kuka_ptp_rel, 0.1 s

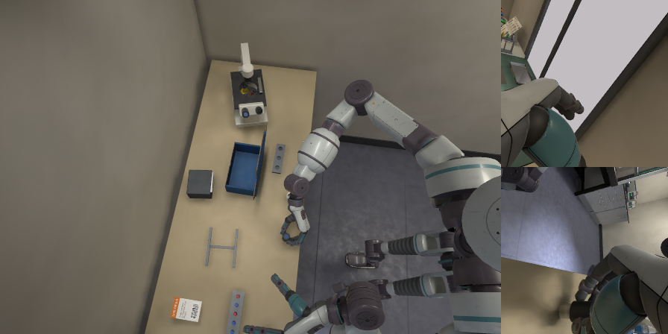R joints 81 60 -88 113 115 -35 -121, 576 -101 48, 51 44 -74, -65 76 1, 25, tips 22 35 153, 34 79 155, 9 82 154. L joints 83 35 -29 133 20 -115 120, 690 180 578, 78 -42 -47, -47 -88 1, 119, tips 21 14 152, 30 -130 154, 6 -130 154. Torso joints 493. Base. Camera 709 177 1518, 2 -38 -92, -100 -2 -2

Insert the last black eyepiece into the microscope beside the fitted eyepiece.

R: PTP_REL {A1 0.08, A2 0.05, A3 0.02, A4 0.09, A5 -0.04, A6 -0.04, A7 0.12}
R: GRIP(10.1)
R: SET_thumb({thumb_x -0.7, thumb_y 1.0, thumb_z 0.3})
R: SET_index({index_x -1.0, index_y -2.6, index_z -0.4})
R: SET_middle({middle_x 0.4, middle_y -2.2, middle_z 0.4})
